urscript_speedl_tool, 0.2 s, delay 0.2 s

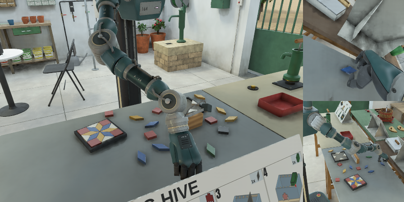R 97 481 466, 1 100 0, 25 0 -97, 22, tips 16 22 107, 16 73 108, 6 43 74, -10 40 66, -22 39 60. Base. Camera 1312, -1 45 89, 100 3 0

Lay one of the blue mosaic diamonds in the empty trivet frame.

speedl(in_tool([0.000, 0.000, 0.000, 0.00, 0.00, 0.00]), a=5)
rq_move(196)
set_thumb([0.000, 0.000, 0.000])
set_index([0.000, 0.000, 0.000])
set_middle([0.000, 0.000, 0.000])
set_ring([0.000, 0.000, 0.000])
set_little([0.000, 0.000, 0.000])
set_base([0.000, 0.000, 0.00])
